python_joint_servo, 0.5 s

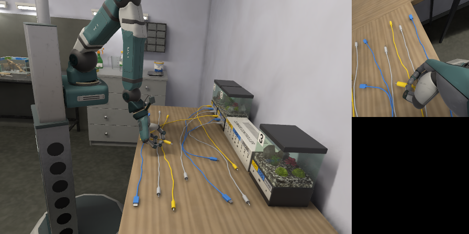R joints 61 38 145 -35 116, 282 -345 50, 79 -31 -53, -61 -38 -70, 0, tips 18 36 108, 19 52 109, 6 45 62. Torso joints 659. Base. Camera -175 -1076 491, 53 77 -35, 84 -54 8
arm.servo_j([1.056, 0.658, 2.524, -0.612, 2.031])
arm.gripper.move(0.000)
arm.move_thumb(0.018, 0.036, 0.108)
arm.move_index(0.019, 0.052, 0.109)
arm.move_middle(0.006, 0.045, 0.062)
torso.move(0.659)
base.move(0.000, 0.000, 0.000)

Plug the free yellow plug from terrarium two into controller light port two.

arm.servo_j([1.113, 0.582, 2.458, -0.197, 2.527])
arm.move_thumb(0.021, 0.060, 0.091)
arm.move_index(0.024, 0.032, 0.092)
